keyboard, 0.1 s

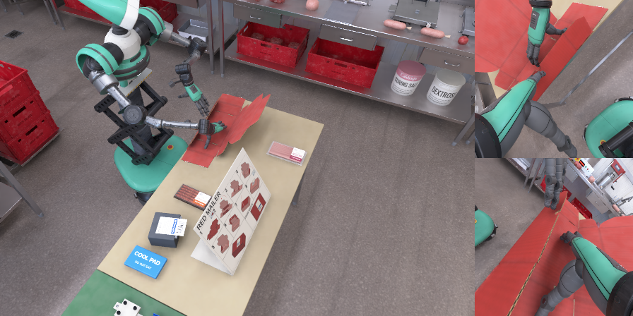R -119 1323 1250, 1 100 3, 38 -3 92, 96, tips 16 -38 105, 21 130 107, 5 131 108, -13 131 104, -31 124 85. L -247 1245 1426, -26 95 19, -77 -33 55, 96, tips 22 31 114, 27 -144 96, 2 -153 101, -17 -145 98, -38 -123 85. Base. Camera 2119, 1 77 64, 100 -1 0

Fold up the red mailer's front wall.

R> r1 L> a7 w9 e2 middle 2 0 1
